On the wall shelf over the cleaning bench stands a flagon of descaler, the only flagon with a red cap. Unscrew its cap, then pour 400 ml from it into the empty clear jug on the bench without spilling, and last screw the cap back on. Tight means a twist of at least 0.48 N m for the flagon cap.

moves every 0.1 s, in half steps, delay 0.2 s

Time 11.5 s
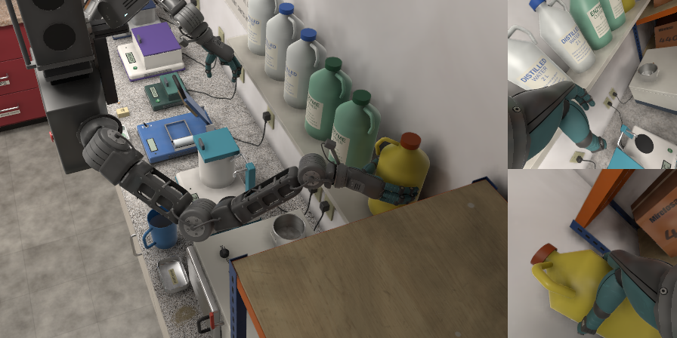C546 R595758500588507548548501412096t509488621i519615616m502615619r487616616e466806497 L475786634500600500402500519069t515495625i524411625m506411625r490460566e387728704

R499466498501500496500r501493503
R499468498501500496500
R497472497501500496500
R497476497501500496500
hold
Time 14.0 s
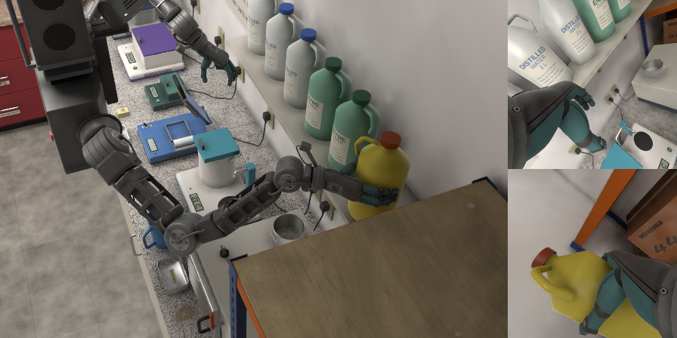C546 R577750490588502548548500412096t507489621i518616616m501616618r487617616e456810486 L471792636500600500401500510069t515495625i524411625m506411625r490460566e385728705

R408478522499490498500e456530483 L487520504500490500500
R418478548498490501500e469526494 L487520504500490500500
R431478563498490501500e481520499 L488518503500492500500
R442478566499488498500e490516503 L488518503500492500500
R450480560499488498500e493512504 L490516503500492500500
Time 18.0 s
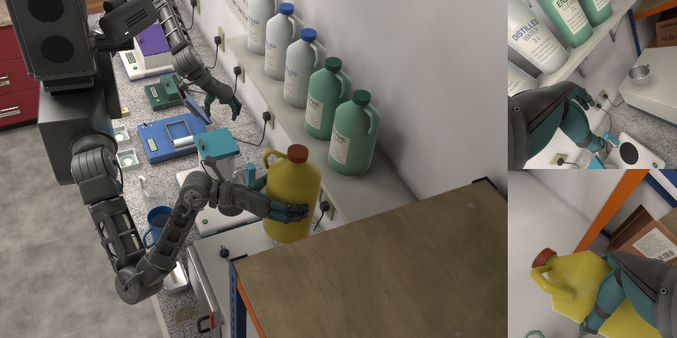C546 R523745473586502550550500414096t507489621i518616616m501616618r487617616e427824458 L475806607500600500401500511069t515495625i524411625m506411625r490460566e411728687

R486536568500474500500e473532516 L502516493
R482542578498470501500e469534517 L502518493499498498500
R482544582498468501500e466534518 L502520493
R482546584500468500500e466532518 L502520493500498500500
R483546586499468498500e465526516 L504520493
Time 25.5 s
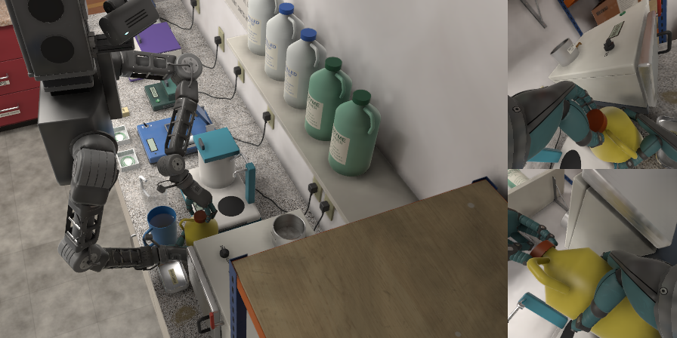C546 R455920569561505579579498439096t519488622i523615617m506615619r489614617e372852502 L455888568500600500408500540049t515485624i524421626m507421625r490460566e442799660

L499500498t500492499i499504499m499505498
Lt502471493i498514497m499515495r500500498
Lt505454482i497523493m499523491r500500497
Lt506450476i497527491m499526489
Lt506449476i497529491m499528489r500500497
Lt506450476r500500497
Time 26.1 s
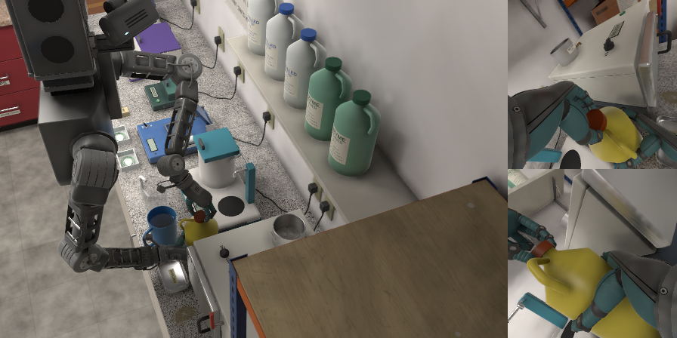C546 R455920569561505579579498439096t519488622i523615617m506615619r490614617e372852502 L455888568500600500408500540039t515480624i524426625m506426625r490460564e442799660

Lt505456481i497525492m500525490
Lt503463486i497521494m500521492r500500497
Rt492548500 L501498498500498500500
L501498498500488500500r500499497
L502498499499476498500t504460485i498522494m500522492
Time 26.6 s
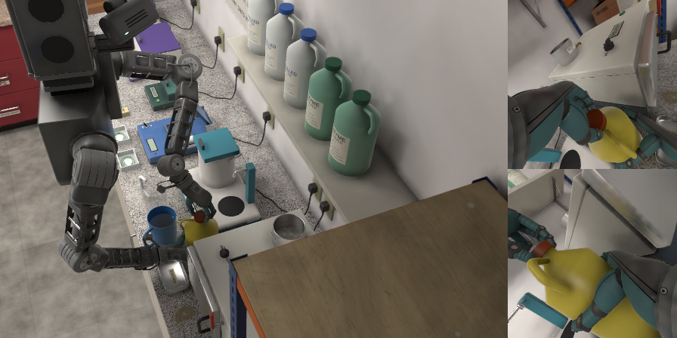C546 R455920569561505579579498439096t519488622i523615617m506615619r490614617e372852502 L455888568500600500408500540038t515480624i524426625m505426625r490460561e442799659

L500498500499462498500t506455481i498524493m500524491r500499498
L500498500500450500500t508451477i497526491m499527489r500499499
L501498504500436500500t510450476i496527491m498529488
L502500506502422499500t513450476m498531487r499499499
L500500506502406499500t517452477
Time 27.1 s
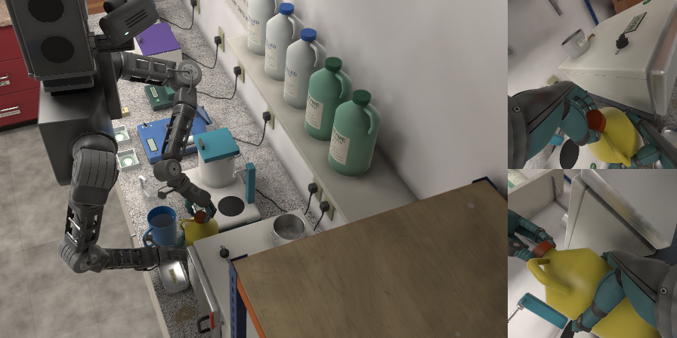C546 R455920568561505579579498439096t519488622i523615617m506615619r490614617e372852501 L455888566500600499401500515037t509479624i525428625m507425626r490458557e442805655

L498500507502396499500t523452476m501531486
L498498509502390501500t528452477e452586434
Rt502548501r497493503 L494500510503388503500t530451476e454570434
L494500508502388501500t521450474i494526490m503528487e498502428
L500498506502392499500t506449474i495530489m504522490e528456432
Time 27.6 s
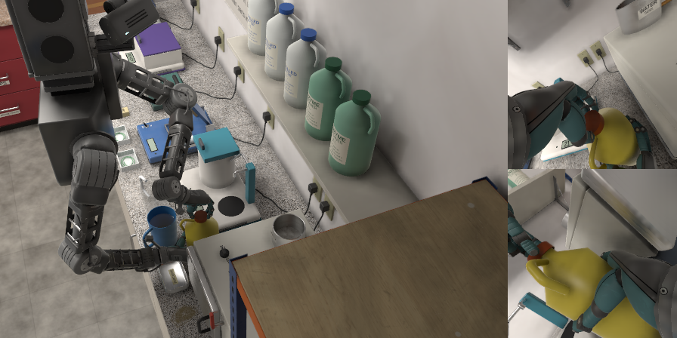C546 R456919568560505580580498440096t518488622i524615617m507615619r490615617e372852501 L457888566501600499422500437035t506478623i527429625m502427626r489457556e435821640

Rt498547500i498476506r500493503 L505496505502392499500t498450475m505519491e524456445
L505496505502392499500e509476460
Rt495547500 L505498505501392498500t496450475e499494475
Rr500495502 L506498507501392498500
L507498509502392499500
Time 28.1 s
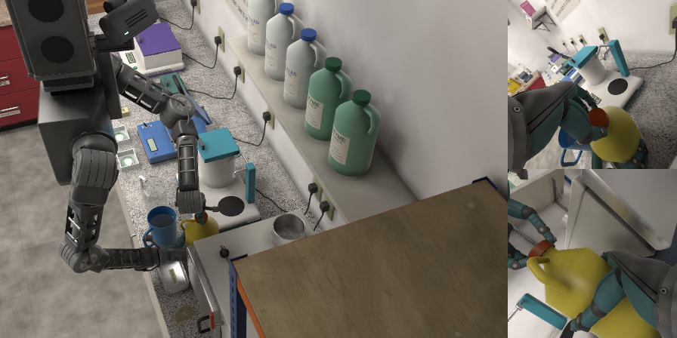C546 R455920568561506579579498439096t521488622i523615617m506615619r489614617e372852502 L455888567500600499500499400035t524480624i526427625m504431625r489457556e437818625

Rt494547500 L503498510500394500500i493528490m499525489e503504524
L501498510500394500500e514488544
L500496508500394500500t511448475i494526490e504504559
L498498507500394500500e484532569
L496498507501394502500
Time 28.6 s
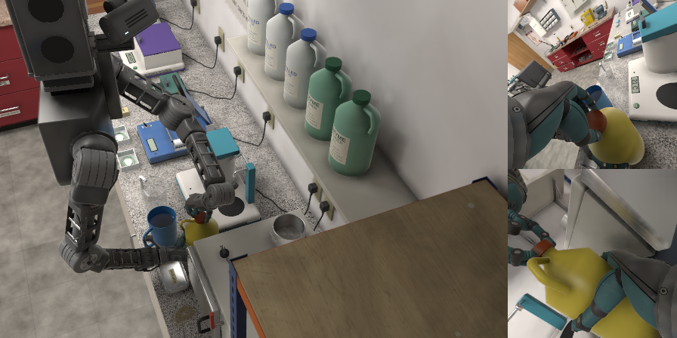C546 R455920568561505579579498439096t519488622i524615617m507615619r489615617e372852502 L456888567500600500588500453036t512481624i525429625m503429625r489457556e436819627

Rt494547501r501494502 L496498507501392502500
L496500507500392500500
L494500508500394500500
L494500508500394500500e435542585
L493500506500394500500t511448475i495527490m503525488e428540576
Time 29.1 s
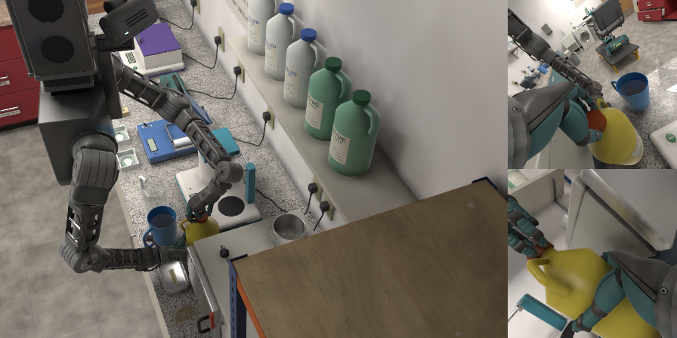C546 R456920568561505579579498439096t518488622i524615617m507615619r490615617e372852502 L457888567500600500592500539036t513480624i525429625m503429625r489457556e429828647

L493502504500396500500e427534566
L493502506500410500500
L493500506501428502500
L493496506501458502500t512449475i494529489
L493492504
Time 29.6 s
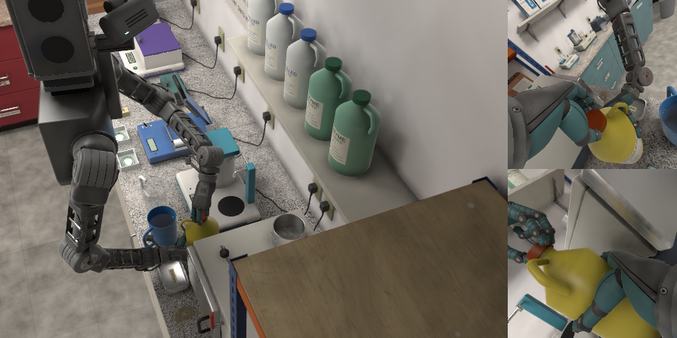C546 R456919568561505579579498439096t518488622i524615617m507615619r490615617e372852502 L457887567500600499514501599037t512480624i526429625m506427625r489457556e412837665

L493494504502498499500
hold
hold
R491512496 L495488504
R491508496 L495474504
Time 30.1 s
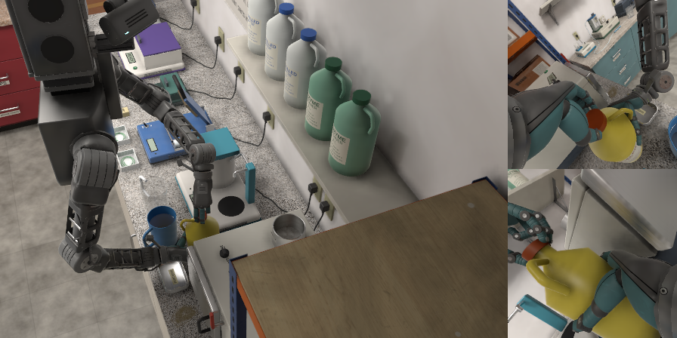C546 R456919568561505579579497439096t517488622i524615617m507615619r490615617e372852502 L456886567500600499496501600037t514479624i525428625m506427625r489457556e408839667

R493504498501500504500 L497462505
R492500502t495546500i500474507m500484503r502492502 L505454503
R492496502 L516450504m499524489
R494492502500500500500 L526446505
R496490501 L538448508
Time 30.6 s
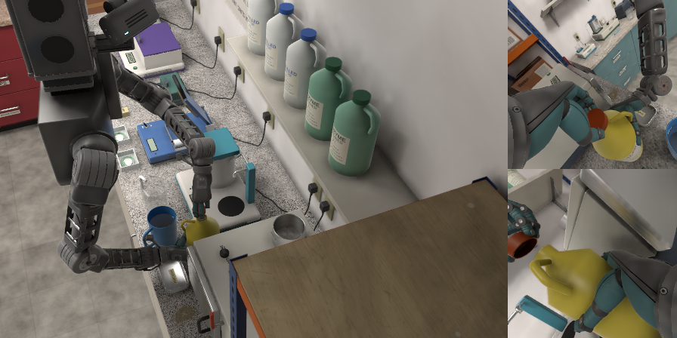C546 R456919568561505579579500439096t515489622i521616616m504616619r489616617e371852501 L456878568500600500496500600037t519480624i525427625m506429625r489457556e410837668

R499488502499500498500t502546501 L546452510
R500486500t505546501r502492503 L551454511
R502482499499500498500t508546501r501492503 L549458511t502449475m502524489
R504478499501500498500t511546502 L544462510
R502476499t511547502i499476506m500485503r499492503 L538468508
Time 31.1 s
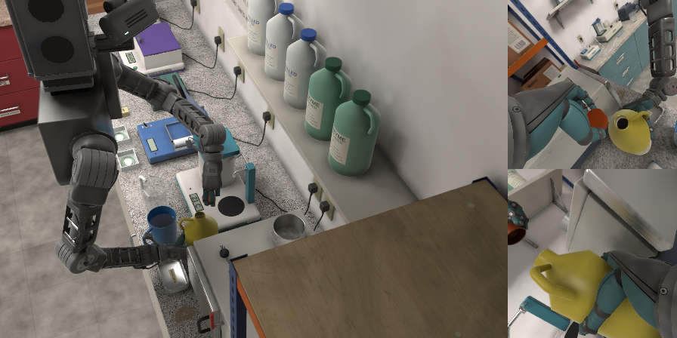C546 R455917568562504579579500438096t507488621i521615617m504616619r488617616e370851500 L465866570500600500496500600036t520480624i523427625m503430625r489457556e418832667

R499478498501500498500 L531474508
R499480496 L524480506500498500500t501449475m501524489
L515490502
R504492499499500498500
R502494501
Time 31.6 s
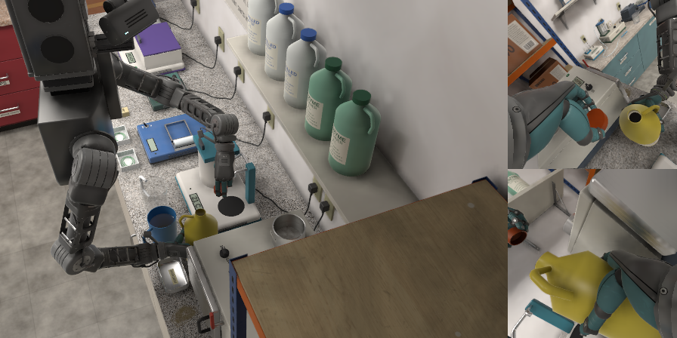C546 R455913568562503579579501438096t506488621i519615617m502616619r487617616e368850498 L475857573500600500496500600037t519480624i524427625m504429625r489457556e423827665

hold
hold
hold
hold
L501500502
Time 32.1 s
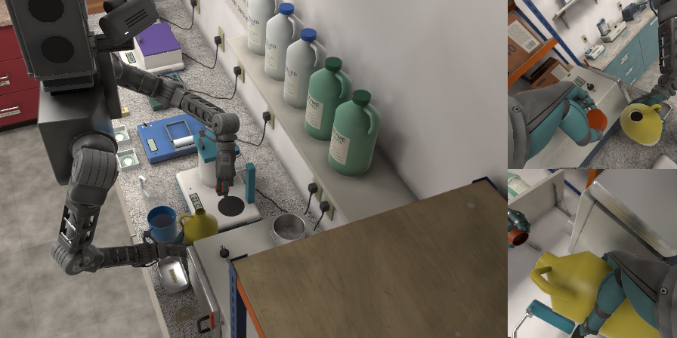C546 R455912568562502579579500438096t506488621i519615617m501616619r487617616e368850498 L476857573500600500495500600037t515480624i524428625m505428625r489457556e424827665

hold
hold
hold
R502480499
R502464499499500498500
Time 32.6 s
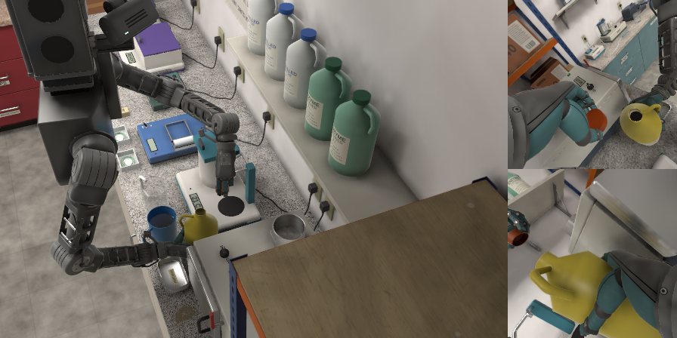C546 R455912568562502579579500438096t506488621i519615617m501616619r487617616e368850498 L476857573500600500495500600037t515480624i524428625m505428625r489457556e423827665

R504448499 Lt505449476
R504436501497500497500
R503420503497498497500
R497410503500494500500
R480404504505486503500
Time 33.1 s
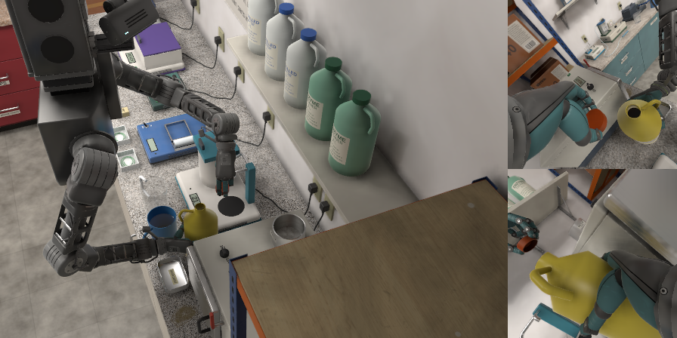C546 R455905568562502579579500438096t505488621i518615617m501616619r486617616e363847495 L476857573500600500495500600037t514480624i524428625m505428625r489457556e423827665

R462402506506478507500
R451408510508472512500
R447416511510470514500
R447420511510468514500
R447422513508468514500
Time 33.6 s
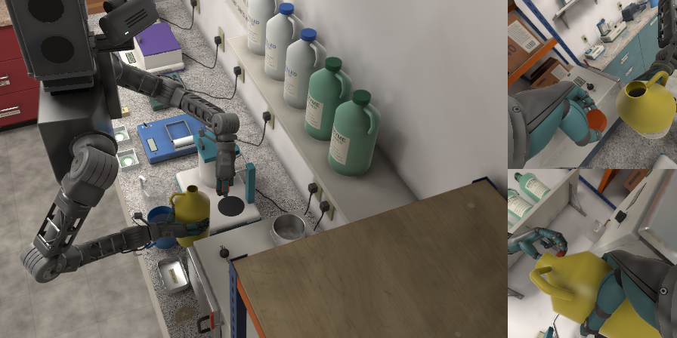C546 R447881569548503588587506452096t505488621i519615617m501616619r486617616e352836481 L476857573500600500495500600037t513480624i524428625m505428625r489457556e423827665

R446430515506470515500
R443442520507470517500
R443458525505470519500
R442472529504470520500
R439490536504470520500
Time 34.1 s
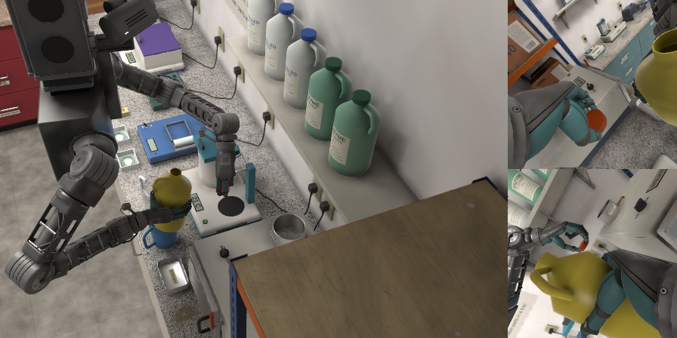C546 R430865573521502598595523479096t505488621i519615616m502616619r487617616e353823464 L476857573500600500495500600037t513480624i524428625m505428625r489457556e423827665

R439508542502472520500
R439526548500472523500
R437540551498472523500
R438550553498474523500
R439556555496476524500
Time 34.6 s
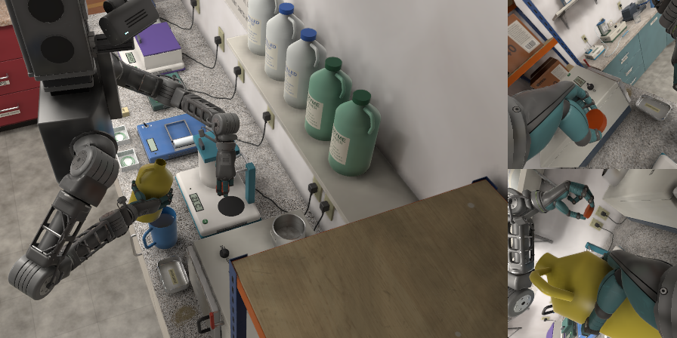C546 R414865582496502600592540503096t504489621i519615616m502616619r487617615e358822460 L476857573500600500495500600037t513480624i524428625m505428625r489457556e423827665

R439558555494474524500
R439556557494474523500
R439556557492476523500 Lt508449476
R439556557490476524500
R441554550489478526500
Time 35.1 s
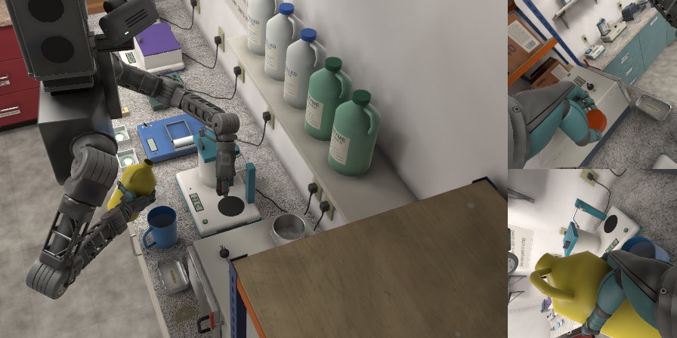C546 R394882598469501595577559525096t503489621i520616616m502617618r487618615e364834468 L476857573500600500495500600037t513480624i524428625m505428625r489457556e423827665

R451550539487482529500
R464538521485488529500e484514540
R479526506483494528500e477502527
R489518497484500525500e471496523
R491512496488500522500e474496518
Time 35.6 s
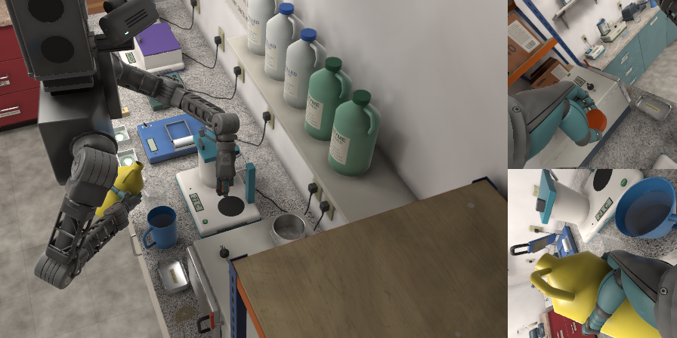C546 R380897610452500588556577531096t503490621i520616616m503617618r488619615e363842481 L476857573500600500495500600037t513480624i524428625m505428625r489457556e423827665

R491508498488500518500e482496516
R496504499492500515500e485496513
R496500499494500510500
hold
hold
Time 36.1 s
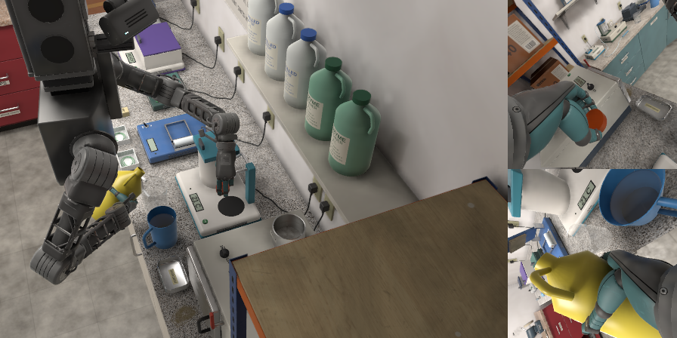C546 R377901609452500588542587523096t504490621i521617616m503618618r488619614e359841484 L476856573500600500495500600037t513480624i524428625m505428625r489457556e423827665

hold
hold
hold
Lt509449475
hold
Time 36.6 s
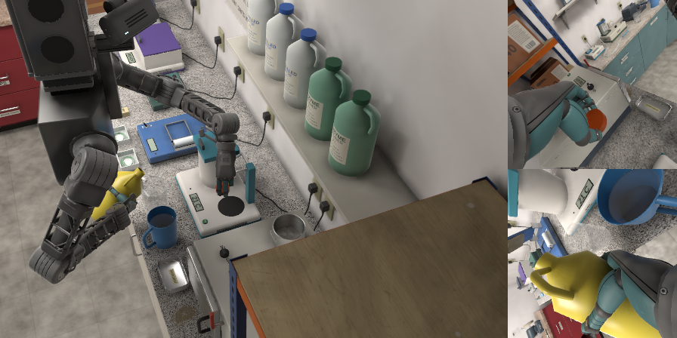C546 R377902609452500588542588523096t504491621i521617616m503618618r488620614e358841485 L476857573500600500495500600037t513480624i524428625m505428625r489457556e423827665

hold
R499494498495500512500
R499494496491500519500
R499494498487500520500
R499496498487500520500t512546500i499470508m501479505r499490504
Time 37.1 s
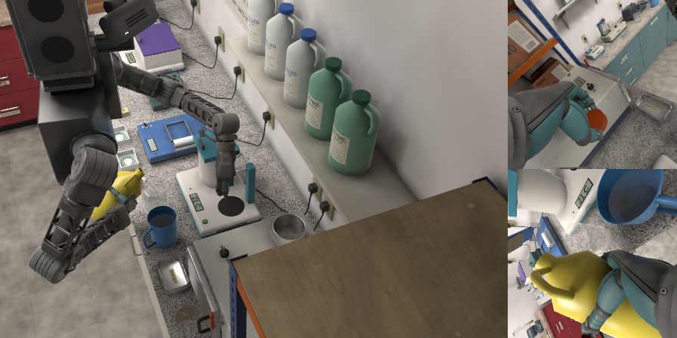C546 R377902609452500588540589522096t504491621i521617616m503618618r488620614e358841485 L476857573500600500495500600037t516480624i524428625m505428625r489457556e423827665

R498498501488500522500t511548499
R498502499488500522500
R498502501488500522500
R498498501489500520500 Lt506449476
R498494501492500515500t511548499i499469509m500477505
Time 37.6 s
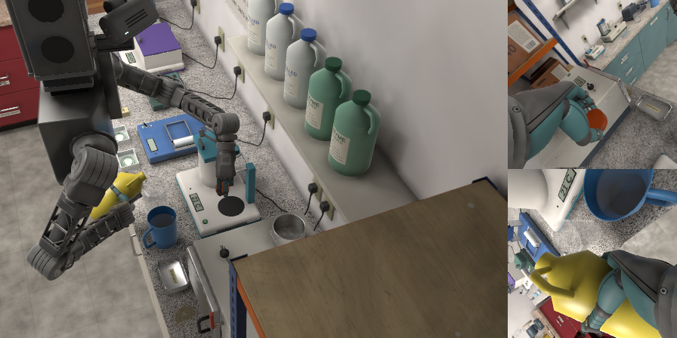C546 R377902608452500588526596514096t504492621i521618616m504619618r489620614e356841488 L476857573500600500495500600037t516480624i524428625m505428625r489457556e423827665

hold
hold
R501496502497500505500
hold
hold
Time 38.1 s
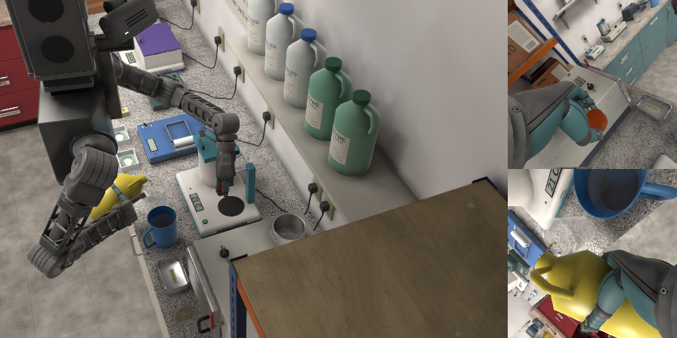C546 R376903608451500587516598509096t505492622i522619616m504619618r489621614e355842490 L476857573500600500495500600037t515480624i524428625m505428625r489457556e423827665

R500494500497500505500
hold
hold
R498494501497500505500 Lt505449476
hold
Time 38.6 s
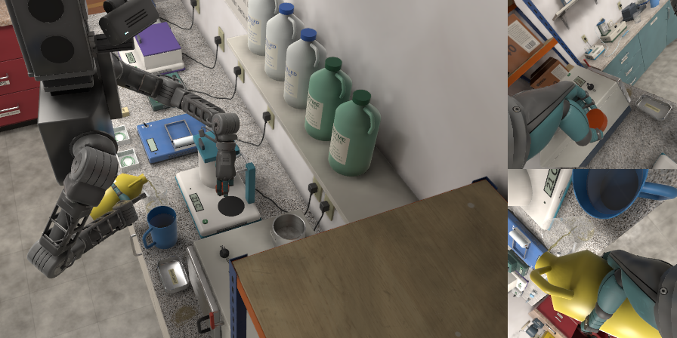C546 R376903608451500587515598508096t505492622i522619616m504619618r489621614e355842490 L476857573500600500495500600037t515480624i524428625m505428625r489457556e423827665

R501494502497500505500
R501494502
R501494502497500505500
hold
R500494500497500505500
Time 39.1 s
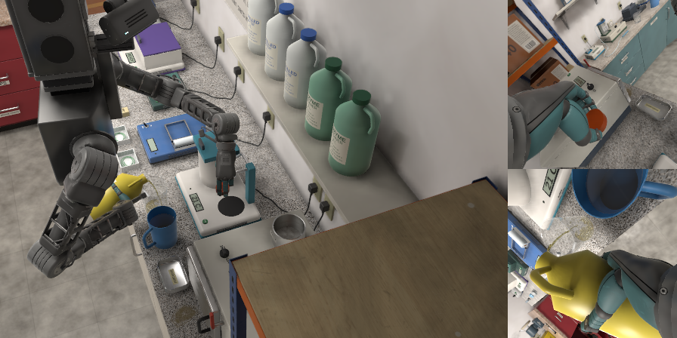C546 R376903608451500587514599508096t505492622i522619616m504619618r489621614e355842490 L476857573500600500495500600037t514480624i524428625m505428625r489457556e423827665

hold
hold
hold
hold
hold
